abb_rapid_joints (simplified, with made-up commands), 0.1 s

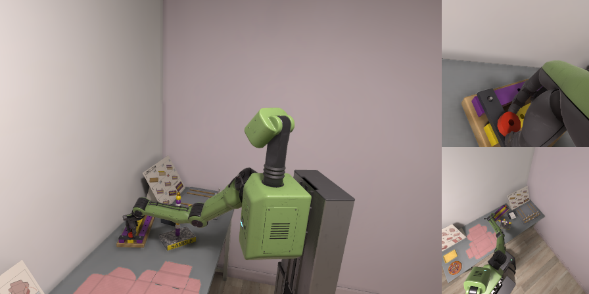R joints 32 31 59 -68 47, 588 -517 72, 1 0 -100, 53 -85 0, 13, tips 9 27 124, 20 64 125, 7 44 71, -10 41 64. Torso joints 738. Base. Camera 320 745 895, -13 -96 -26, -99 12 6
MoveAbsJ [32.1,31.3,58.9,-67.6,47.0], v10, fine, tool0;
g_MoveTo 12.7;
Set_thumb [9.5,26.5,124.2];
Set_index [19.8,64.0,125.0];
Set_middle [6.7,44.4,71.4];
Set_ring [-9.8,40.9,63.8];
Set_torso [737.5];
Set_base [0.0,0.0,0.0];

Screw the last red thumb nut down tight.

MoveAbsJ [32.2,31.3,58.9,-67.7,47.0], v10, fine, tool0;
g_MoveTo 0.0;
Set_thumb [16.4,32.1,122.7];
Set_index [16.0,59.4,123.5];
Set_ring [-9.8,40.9,63.9];
